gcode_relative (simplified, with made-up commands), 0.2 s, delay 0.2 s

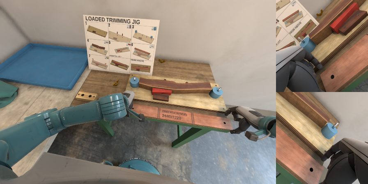R 403 -367 21, 0 0 -100, 100 -1 0, 44, tips 15 6 124, 15 87 125, 6 44 74. L 403 91 20, -1 0 -100, -100 -1 1, 44, tips 15 -6 124, 15 -87 125, 6 -43 74. Base. Camera 170 12 489, 57 10 -82, 17 -99 0

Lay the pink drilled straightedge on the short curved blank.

T1 G91 G1 X0.0 Y0.0 Z-0.7 A0.0 B0.0 C0.0 S44.5
T2 G91 G1 X-0.2 Y0.0 Z-0.7 A0.0 B0.0 C0.0 S44.2
